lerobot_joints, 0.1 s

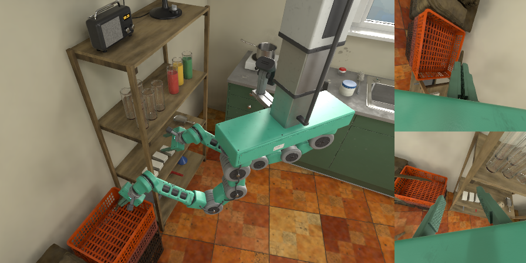R joints -71 50 11 68 125 98 -38, 339 457 1207, 61 51 -61, 79 -44 42, 70. L joints 73 -5 31 107 41 -113 -76, 174 758 1057, 25 60 -76, 57 54 62, 3. Torso joints 317. Base. Camera -634 695 2218, 67 -29 -69, -41 -91 -1
{"right_j1.pos": -71.4, "right_j2.pos": 50.2, "right_j3.pos": 10.8, "right_j4.pos": 67.6, "right_j5.pos": 125.5, "right_j6.pos": 97.8, "right_j7.pos": -37.8, "right_grip.pos": 67, "left_j1.pos": 73.3, "left_j2.pos": -4.6, "left_j3.pos": 30.6, "left_j4.pos": 107.1, "left_j5.pos": 41.0, "left_j6.pos": -112.9, "left_j7.pos": -76.0, "left_grip.pos": 2, "t1.pos": 316.9, "forward.pos": 0.0, "left.pos": 0.0, "turn_left.pos": 0.0}

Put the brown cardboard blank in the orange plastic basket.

{"right_j1.pos": -71.4, "right_j2.pos": 50.2, "right_j3.pos": 10.8, "right_j4.pos": 67.5, "right_j5.pos": 125.5, "right_j6.pos": 97.8, "right_j7.pos": -37.8, "right_grip.pos": 67, "left_j1.pos": 69.9, "left_j2.pos": -3.3, "left_j3.pos": 26.2, "left_j4.pos": 103.3, "left_j5.pos": 29.1, "left_j6.pos": -102.6, "left_j7.pos": -72.4, "left_grip.pos": 0, "t1.pos": 316.9, "forward.pos": 0.1, "left.pos": -0.1, "turn_left.pos": 0.0}
